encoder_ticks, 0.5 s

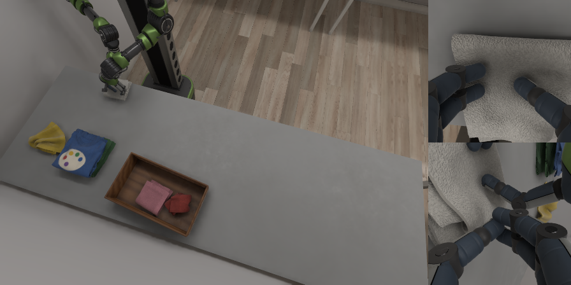R joints -60 -28 109 -17 -74 67, 330 -63 853, 85 -5 -53, 53 -3 85, 0, tips 0 -4 145, 12 2 147, -12 2 147. L joints -28 -5 92 37 -68 111, 385 -9 810, 0 0 -100, 4 -100 0, 28, tips 0 23 145, 12 -22 147, -12 -22 147. Torso joints 727. Base. Camera 894 734 1835, -33 -9 -94, -28 96 1
1368,1735,3287,1856,1211,2807,0,0,-4,145,12,2,147,-12,2,147,1733,1986,3094,2467,1269,3316,28,0,23,145,12,-22,147,-12,-22,147,727,0,0,2048

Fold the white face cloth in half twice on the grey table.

1361,1730,3297,1835,1210,2817,0,0,-3,144,12,2,146,-12,2,146,1733,1986,3090,2468,1271,3315,30,0,23,146,12,-24,148,-12,-24,148,727,0,0,2048
